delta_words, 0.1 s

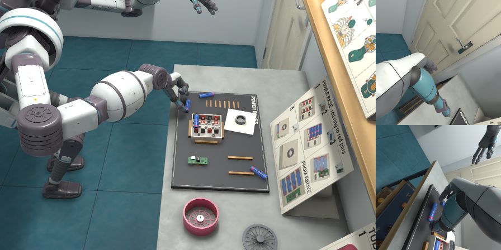R 27 1072 1173, 54 84 -7, 14 0 99, 49, tips 22 10 153, 22 106 154, 8 55 93. L 114 881 1553, 62 46 -63, -51 -37 -77, 119, tips 21 14 152, 30 -130 154, 6 -130 154. Base. Camera 1131, 3 72 69, 100 -4 0

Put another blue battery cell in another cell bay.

R right 4 down 13 near 1 tipaway 0 open 1t500499500i500500500m500500500 L right 0 B500500500
